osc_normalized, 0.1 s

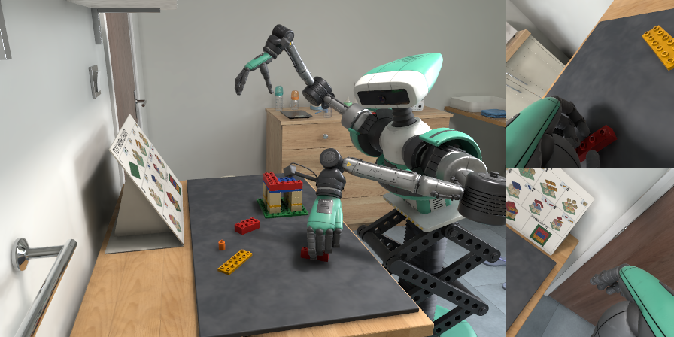R 541 -278 311, 0 -1 -100, 100 0 0, 96, tips 15 -12 123, 21 106 124, 4 106 125, -13 107 122, -28 104 102. L 519 377 21, 0 0 -100, -47 -88 0, 10, tips 18 -29 107, 18 -65 108, 7 -43 74, -10 -41 66, -21 -39 60. Base. Camera 804 1152 513, -16 -93 -32, -98 18 -1

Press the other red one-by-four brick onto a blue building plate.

[0.000, 0.000, 0.000, 0.000, 0.000, 0.000, -1.00, 0.000, 0.000, 0.000, 0.000, 0.000, 0.000, 0.000, 0.000, 0.000, 0.000, 0.000, 0.000, 0.000, 0.000, 0.000, 0.000, 0.000, 0.000, 0.000, 0.000, 0.000, 0.81, -0.004, -0.010, 0.000, 0.001, 0.006, 0.001, 0.000, 0.000, 0.000, 0.000, 0.000, 0.000, 0.000, 0.000, 0.000, 0.000, 0.000, 0.000]
